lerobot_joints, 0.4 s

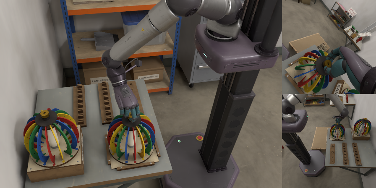R joints -37 66 -37 90 -100 -73 31, 483 196 208, 0 0 -100, -34 94 0, 21, tips 16 30 124, 23 65 124, 6 65 124, -10 40 61, -21 40 55. Torso joints 916. Base. Camera 593 923 991, -15 -72 -67, -98 19 1
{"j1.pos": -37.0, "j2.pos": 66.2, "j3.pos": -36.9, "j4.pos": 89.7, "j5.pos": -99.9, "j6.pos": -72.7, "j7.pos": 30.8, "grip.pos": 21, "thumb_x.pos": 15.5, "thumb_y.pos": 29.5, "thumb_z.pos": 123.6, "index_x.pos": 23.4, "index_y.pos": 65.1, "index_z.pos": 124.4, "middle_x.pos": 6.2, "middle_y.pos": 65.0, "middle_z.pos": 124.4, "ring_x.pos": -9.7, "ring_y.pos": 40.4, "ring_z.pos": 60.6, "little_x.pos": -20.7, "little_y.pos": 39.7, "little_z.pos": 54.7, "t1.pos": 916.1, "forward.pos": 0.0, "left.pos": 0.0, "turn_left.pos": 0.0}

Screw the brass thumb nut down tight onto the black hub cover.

{"j1.pos": -43.1, "j2.pos": 58.5, "j3.pos": -34.0, "j4.pos": 110.5, "j5.pos": -63.2, "j6.pos": -47.8, "j7.pos": 45.9, "grip.pos": 6, "thumb_x.pos": 19.1, "thumb_y.pos": 60.8, "thumb_z.pos": 110.4, "index_x.pos": 21.2, "index_y.pos": 51.2, "index_z.pos": 119.5, "middle_x.pos": 5.7, "middle_y.pos": 50.5, "middle_z.pos": 118.2, "ring_x.pos": -9.7, "ring_y.pos": 40.9, "ring_z.pos": 57.9, "little_x.pos": -20.7, "little_y.pos": 39.6, "little_z.pos": 52.5, "t1.pos": 915.2, "forward.pos": 0.0, "left.pos": 0.1, "turn_left.pos": 0.0}
